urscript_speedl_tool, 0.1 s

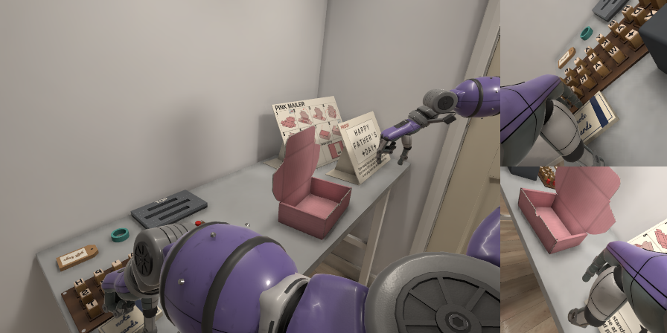R 464 318 801, 0 100 1, -99 0 13, 32, tips 15 15 124, 15 79 126, 6 43 74, -10 40 66. L -199 427 313, -14 98 -16, 77 0 -64, 58, tips 15 3 124, 15 -96 125, 6 -44 75, -10 -40 66. Base. Camera 449, 0 39 92, 100 -1 0

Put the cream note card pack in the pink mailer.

speedl(in_tool([0.000, 0.000, 0.000, 0.00, 0.00, 0.00]), a=5) # right
rq_move(171) # right
set_thumb([0.000, 0.000, 0.000]) # right
set_index([0.000, 0.000, 0.000]) # right
set_middle([0.000, 0.000, 0.000]) # right
set_ring([0.000, 0.000, 0.000]) # right
speedl(in_tool([0.003, 0.024, 0.010, 0.00, 0.00, 0.00]), a=5) # left
rq_move(102) # left
set_thumb([0.000, 0.000, 0.000]) # left
set_index([0.000, 0.000, 0.000]) # left
set_middle([0.000, 0.000, 0.000]) # left
set_ring([0.000, 0.000, 0.000]) # left
set_base([0.000, 0.000, 0.00])
